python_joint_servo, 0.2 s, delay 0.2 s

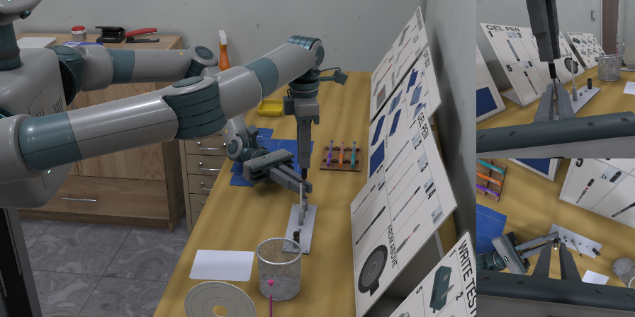R joints 102 0 -96 61 -77 90 -129, 689 69 140, 0 0 -100, 16 -99 0, 18. L joints 75 47 -108 107 -76 -28 -30, 690 68 65, 63 -78 -1, -78 -63 1, 10. Torso joints 571. Base. Camera 688 -1250 828, -10 88 -46, 99 9 -4
right.servo_j([1.780, 0.007, -1.679, 1.072, -1.340, 1.575, -2.248])
right.gripper.move(0.018)
left.servo_j([1.315, 0.820, -1.890, 1.868, -1.327, -0.486, -0.527])
left.gripper.move(0.010)
torso.move(0.571)
base.move(0.000, 0.000, 0.000)

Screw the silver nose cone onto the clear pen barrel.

right.servo_j([1.764, 0.008, -1.648, 1.069, -1.368, 1.595, -2.694])
right.gripper.move(0.000)
left.servo_j([1.315, 0.820, -1.891, 1.867, -1.326, -0.487, -0.530])
left.gripper.move(0.000)
